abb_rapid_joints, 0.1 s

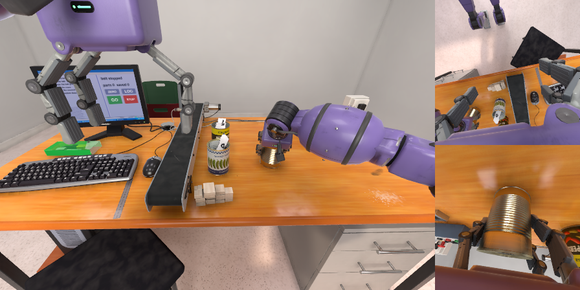R joints 107 66 -61 89 -132 76 -111, 833 -233 814, 62 -20 -76, 31 95 0, 81. L joints 140 71 -54 112 -58 115 -98, 476 108 1064, 0 0 -100, 0 100 0, 128. Torso joints 226. Camera 249 -2 1173, 86 -2 -51, -2 -100 0
T_ROB_R: MoveAbsJ [106.7,66.2,-61.4,89.3,-131.7,76.1,-110.7], vmax, fine, tool0;
T_ROB_R: g_MoveTo 81.1;
T_ROB_L: MoveAbsJ [140.2,71.4,-53.6,111.5,-57.9,115.3,-97.6], vmax, fine, tool0;
T_ROB_L: g_MoveTo 128.0;
Set_torso [226.3];

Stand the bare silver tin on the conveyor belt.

T_ROB_R: MoveAbsJ [106.8,66.2,-61.5,89.2,-131.7,76.1,-110.8], vmax, fine, tool0;
T_ROB_R: g_MoveTo 66.2;
